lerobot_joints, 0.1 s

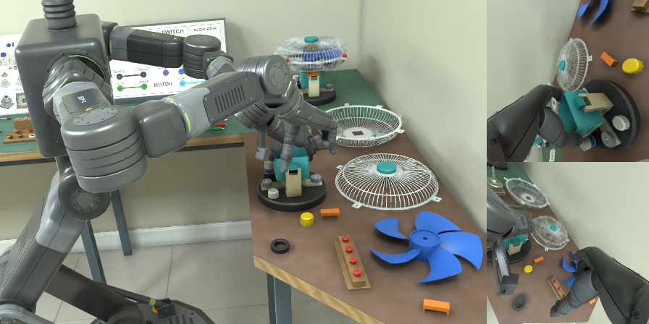R joints 131 83 -125 117 -97 57 -158, 430 -360 216, 0 1 -100, 97 25 0, 71, tips 15 -12 123, 16 105 124, 6 44 74, -10 41 66, -21 40 59. L joints 81 -22 -96 63 40 -102 61, 464 -143 107, 6 55 -83, -98 18 5, 75, tips 17 -3 125, 22 -94 127, 7 -92 125, -11 -43 56, -22 -42 51. Torso joints 314. Camera 110 -1194 688, 19 86 -47, 96 -26 -7
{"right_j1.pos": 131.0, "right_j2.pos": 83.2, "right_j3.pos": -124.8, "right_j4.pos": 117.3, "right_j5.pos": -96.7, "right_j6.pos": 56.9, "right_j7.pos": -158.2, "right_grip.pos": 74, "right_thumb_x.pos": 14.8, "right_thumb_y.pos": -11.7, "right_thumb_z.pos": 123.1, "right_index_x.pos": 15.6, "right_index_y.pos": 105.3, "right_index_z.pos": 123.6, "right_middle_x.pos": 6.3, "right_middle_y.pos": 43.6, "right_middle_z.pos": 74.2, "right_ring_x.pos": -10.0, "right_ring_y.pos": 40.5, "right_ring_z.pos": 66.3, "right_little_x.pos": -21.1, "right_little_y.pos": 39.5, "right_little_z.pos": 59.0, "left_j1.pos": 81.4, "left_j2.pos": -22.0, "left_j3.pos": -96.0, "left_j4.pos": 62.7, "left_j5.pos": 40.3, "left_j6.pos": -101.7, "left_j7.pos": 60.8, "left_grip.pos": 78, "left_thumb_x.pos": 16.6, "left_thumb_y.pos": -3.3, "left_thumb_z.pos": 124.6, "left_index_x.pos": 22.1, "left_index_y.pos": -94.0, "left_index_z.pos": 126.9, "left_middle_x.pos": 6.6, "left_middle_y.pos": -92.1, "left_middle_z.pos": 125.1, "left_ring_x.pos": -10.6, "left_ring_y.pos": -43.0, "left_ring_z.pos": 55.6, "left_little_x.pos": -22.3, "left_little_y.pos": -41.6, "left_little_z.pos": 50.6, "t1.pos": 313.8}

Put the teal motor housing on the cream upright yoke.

{"right_j1.pos": 130.9, "right_j2.pos": 83.2, "right_j3.pos": -124.8, "right_j4.pos": 117.3, "right_j5.pos": -96.7, "right_j6.pos": 56.9, "right_j7.pos": -158.2, "right_grip.pos": 74, "right_thumb_x.pos": 14.8, "right_thumb_y.pos": -11.9, "right_thumb_z.pos": 123.5, "right_index_x.pos": 15.8, "right_index_y.pos": 105.3, "right_index_z.pos": 123.9, "right_middle_x.pos": 6.3, "right_middle_y.pos": 43.6, "right_middle_z.pos": 74.1, "right_ring_x.pos": -10.0, "right_ring_y.pos": 40.5, "right_ring_z.pos": 65.7, "right_little_x.pos": -20.9, "right_little_y.pos": 39.5, "right_little_z.pos": 59.1, "left_j1.pos": 79.9, "left_j2.pos": -22.1, "left_j3.pos": -95.3, "left_j4.pos": 62.0, "left_j5.pos": 38.4, "left_j6.pos": -101.7, "left_j7.pos": 60.2, "left_grip.pos": 62, "left_thumb_x.pos": 16.3, "left_thumb_y.pos": -33.1, "left_thumb_z.pos": 121.7, "left_index_x.pos": 21.6, "left_index_y.pos": -86.7, "left_index_z.pos": 128.2, "left_middle_x.pos": 6.2, "left_middle_y.pos": -75.7, "left_middle_z.pos": 123.2, "left_ring_x.pos": -10.8, "left_ring_y.pos": -43.2, "left_ring_z.pos": 55.4, "left_little_x.pos": -22.0, "left_little_y.pos": -41.6, "left_little_z.pos": 50.5, "t1.pos": 313.9}
